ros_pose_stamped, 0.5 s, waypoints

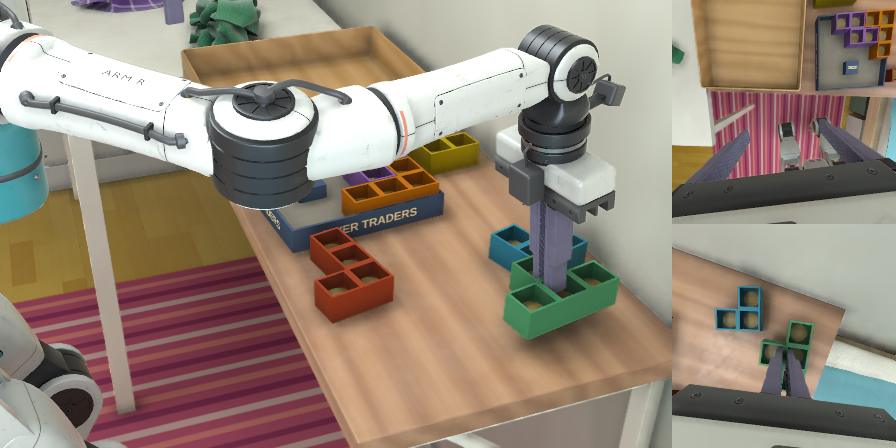R 573 -491 61, 12 0 -99, 0 -100 0, 7. L 360 120 238, 0 0 -100, 0 -100 0, 128. Camera -28 -1079 637, 42 74 -53, 87 -49 -1
right_pose: {position: {x: 0.5732, y: -0.4905, z: 0.0614}, orientation: {x: 0.998, y: 0.000, z: 0.061, w: 0.001}}
right_gripper: {position: 0.0069}
left_pose: {position: {x: 0.3603, y: 0.1199, z: 0.2376}, orientation: {x: -1.000, y: -0.001, z: 0.000, w: 0.000}}
left_gripper: {position: 0.1280}

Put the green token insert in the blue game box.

right_pose: {position: {x: 0.5700, y: -0.3871, z: 0.0958}, orientation: {x: 0.932, y: 0.359, z: 0.055, w: -0.021}}
right_gripper: {position: 0.0000}
left_pose: {position: {x: 0.3601, y: 0.1200, z: 0.2378}, orientation: {x: -1.000, y: -0.001, z: 0.000, w: 0.000}}
